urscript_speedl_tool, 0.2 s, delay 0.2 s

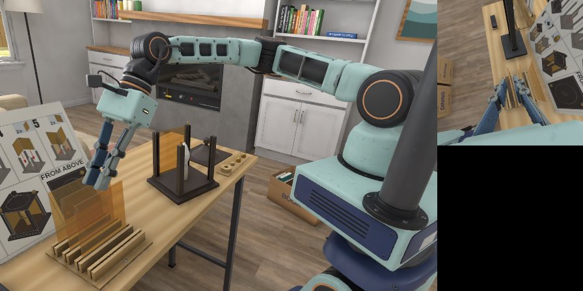R -215 286 467, -28 83 -48, -88 -1 48, 20. Base. Camera 1277, 3 39 92, 100 -8 0

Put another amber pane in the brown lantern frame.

speedl(in_tool([-0.062, -0.008, 0.092, 0.02, 0.02, -0.02]), a=5)
rq_move(218)
set_base([0.000, 0.000, 0.00])
